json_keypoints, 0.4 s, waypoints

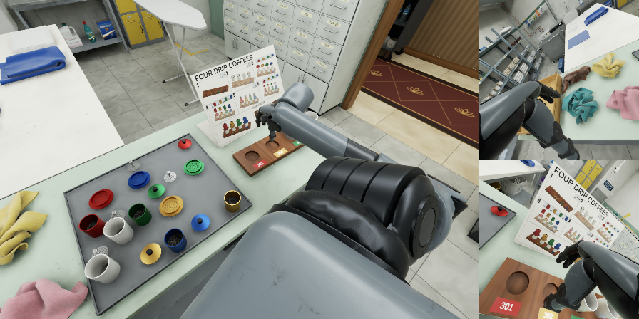R 374 -570 135, 0 -1 -100, 86 -51 1, 69, tips 16 4 124, 27 89 125, 6 90 125, -13 40 66. L 430 465 364, 0 0 -100, -98 -19 0, 96, tips 17 13 122, 29 -106 123, 6 -107 125, -18 -107 121. Base. Head -52 50. Camera 97 -60 659, 39 -50 -77, -79 -62 0
{"right": {"points": [373.1, -569.3, 255.0, 335.4, -547.3, 134.6, 412.0, -592.7, 135.3], "thumb": [16.5, 4.0, 123.6], "index": [27.5, 89.5, 124.9], "middle": [5.6, 89.7, 125.1], "ring": [-13.1, 40.3, 66.5]}, "left": {"points": [430.0, 465.6, 483.8, 372.5, 454.5, 364.1, 486.5, 476.0, 363.5], "thumb": [16.9, 12.7, 121.9], "index": [29.1, -106.0, 123.5], "middle": [5.6, -106.9, 124.6], "ring": [-18.0, -107.0, 121.0]}, "base": [0.0, 0.0, 0.000], "head": [-0.906, 0.881]}

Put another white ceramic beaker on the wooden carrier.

{"right": {"points": [413.4, -428.0, 254.7, 373.3, -409.0, 134.6, 454.1, -446.9, 134.8], "thumb": [16.8, 4.5, 123.6], "index": [27.0, 89.7, 124.9], "middle": [5.6, 89.9, 125.1], "ring": [-13.2, 40.3, 66.6]}, "left": {"points": [430.1, 466.0, 483.7, 372.6, 454.8, 364.0, 486.6, 476.3, 363.4]}}
